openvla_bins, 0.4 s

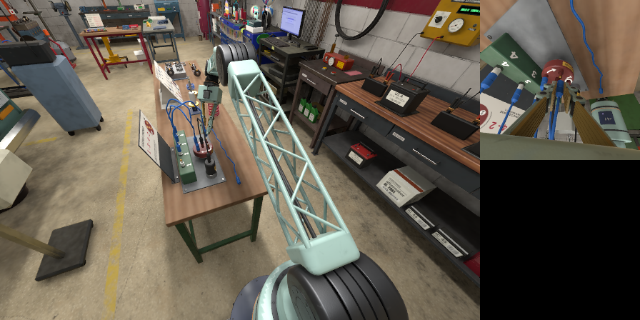R -200 -176 1037, -15 98 13, 97 17 -17, 18. Camera 1585, 0 -70 -72

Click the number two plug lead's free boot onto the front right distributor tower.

127 130 129 126 127 129 0
